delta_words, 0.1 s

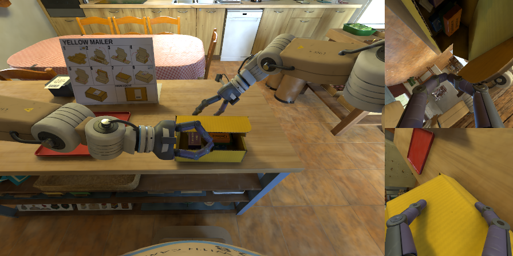R 46 373 396, -67 72 -15, 60 65 46, 98, tips 0 -54 146, 0 61 146. L 44 309 230, 91 35 23, 5 -63 78, 0, tips 0 4 141, 0 -8 146. Base. Head 0 48. Camera 482, 0 75 67, 100 0 0

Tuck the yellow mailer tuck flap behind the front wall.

R down 6 near 7 tipnear 1 ccw 1 tipright 1 close 65t500524498i500458498 L down 19 away 20 ccw 2 open 1t500508502i500502499 B500500500
